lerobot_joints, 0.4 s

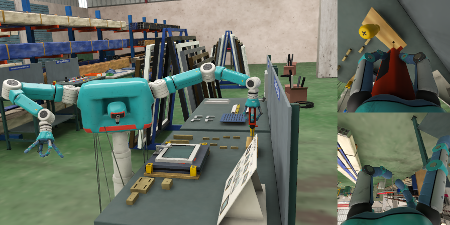R joints 86 88 -103 132 46 -52 37, 444 -345 175, 57 0 -82, 58 71 40, 14, tips 0 -14 111, 96 0 109, 0 13 111, -96 0 109. L joints 76 111 -109 57 -56 76 23, 226 798 224, 0 -2 -100, 36 93 -1, 35, tips 0 23 122, 24 0 122, 0 -25 122, -24 0 122. Torso joints 531. Base. Camera 2013 145 712, -97 9 -22, 10 99 -5
{"right_j1.pos": 85.7, "right_j2.pos": 87.7, "right_j3.pos": -103.3, "right_j4.pos": 132.5, "right_j5.pos": 46.0, "right_j6.pos": -51.7, "right_j7.pos": 37.2, "right_grip.pos": 11, "right_thumb_x.pos": 0.0, "right_thumb_y.pos": -13.6, "right_thumb_z.pos": 110.9, "right_index_x.pos": 95.7, "right_index_y.pos": 0.0, "right_index_z.pos": 109.0, "right_middle_x.pos": 0.0, "right_middle_y.pos": 13.3, "right_middle_z.pos": 110.8, "right_ring_x.pos": -96.0, "right_ring_y.pos": 0.0, "right_ring_z.pos": 108.5, "left_j1.pos": 76.5, "left_j2.pos": 111.1, "left_j3.pos": -108.8, "left_j4.pos": 57.4, "left_j5.pos": -56.1, "left_j6.pos": 75.9, "left_j7.pos": 22.6, "left_grip.pos": 28, "left_thumb_x.pos": 0.0, "left_thumb_y.pos": 23.2, "left_thumb_z.pos": 122.2, "left_index_x.pos": 24.5, "left_index_y.pos": 0.0, "left_index_z.pos": 122.0, "left_middle_x.pos": 0.0, "left_middle_y.pos": -25.0, "left_middle_z.pos": 122.1, "left_ring_x.pos": -23.9, "left_ring_y.pos": 0.0, "left_ring_z.pos": 122.1, "t1.pos": 530.8, "forward.pos": 0.0, "left.pos": 0.0, "turn_left.pos": 0.0}

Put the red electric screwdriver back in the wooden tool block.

{"right_j1.pos": 85.7, "right_j2.pos": 87.8, "right_j3.pos": -103.3, "right_j4.pos": 132.5, "right_j5.pos": 46.0, "right_j6.pos": -51.6, "right_j7.pos": 37.2, "right_grip.pos": 11, "right_thumb_x.pos": 0.0, "right_thumb_y.pos": -13.5, "right_thumb_z.pos": 110.9, "right_index_x.pos": 97.4, "right_index_y.pos": 0.0, "right_index_z.pos": 106.9, "right_middle_x.pos": 0.0, "right_middle_y.pos": 13.8, "right_middle_z.pos": 110.8, "right_ring_x.pos": -96.2, "right_ring_y.pos": 0.0, "right_ring_z.pos": 108.3, "left_j1.pos": 74.1, "left_j2.pos": 109.9, "left_j3.pos": -110.6, "left_j4.pos": 57.4, "left_j5.pos": -52.9, "left_j6.pos": 72.9, "left_j7.pos": 21.6, "left_grip.pos": 16, "left_thumb_x.pos": 0.0, "left_thumb_y.pos": -7.9, "left_thumb_z.pos": 101.2, "left_index_x.pos": -17.5, "left_index_y.pos": 0.0, "left_index_z.pos": 89.1, "left_middle_x.pos": 0.0, "left_middle_y.pos": 18.0, "left_middle_z.pos": 89.2, "left_ring_x.pos": 18.1, "left_ring_y.pos": -2.0, "left_ring_z.pos": 89.0, "t1.pos": 530.8, "forward.pos": 0.0, "left.pos": 0.0, "turn_left.pos": 0.0}
